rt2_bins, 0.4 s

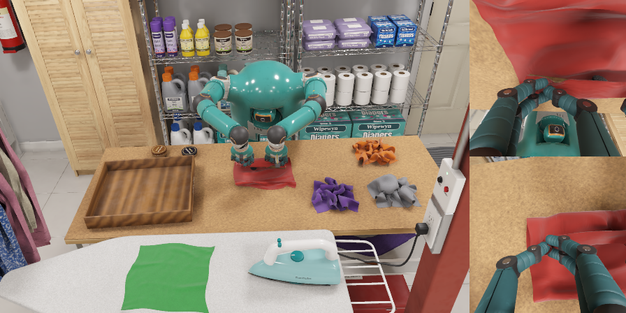R 547 -108 55, -48 2 -88, 4 100 0, 0, tips 0 -6 143, 12 5 144, -12 6 145. L 549 32 51, -46 2 -89, -3 -100 -1, 0, tips 0 2 141, 12 -8 145, -12 -2 143. Base. Camera 1967 -32 1102, -81 -6 -58, -4 100 -5

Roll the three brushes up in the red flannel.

0 131 127 119 128 125 128 255 128 128 128 128 128 128 128 128 128 132 126 120 128 126 128 255 128 128 128 128 128 128 128 128 128 128 128 128
